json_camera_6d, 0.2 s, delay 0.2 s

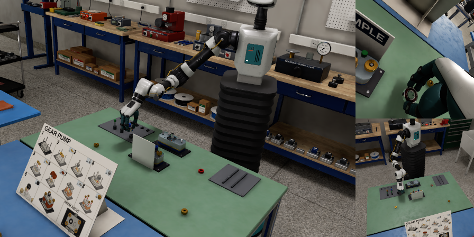R -242 47 1711, -10 90 41, -64 26 -72, 25, tips 15 23 124, 24 63 126, 6 64 125, -10 43 56, -22 42 51. Base. Camera 905, 9 -90 -43
{"arm": {"position": [-0.242, 0.047, 1.711], "rotation": [0.762, 0.339, -0.552, -0.639, 0.259, -0.724], "gripper": 0.025, "thumb": [0.015, 0.023, 0.124], "index": [0.024, 0.063, 0.126], "middle": [0.006, 0.064, 0.125], "ring": [-0.010, 0.043, 0.056], "little": [-0.022, 0.042, 0.051]}, "base": [0.000, 0.000, 0.000]}

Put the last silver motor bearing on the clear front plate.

{"arm": {"position": [-0.113, 0.027, 1.718], "rotation": [0.823, 0.299, -0.483, -0.561, 0.294, -0.774], "gripper": 0.010, "thumb": [0.016, 0.036, 0.122], "index": [0.023, 0.057, 0.124], "middle": [0.006, 0.059, 0.123], "ring": [-0.010, 0.043, 0.056], "little": [-0.022, 0.042, 0.051]}, "base": [0.000, 0.000, 0.000]}
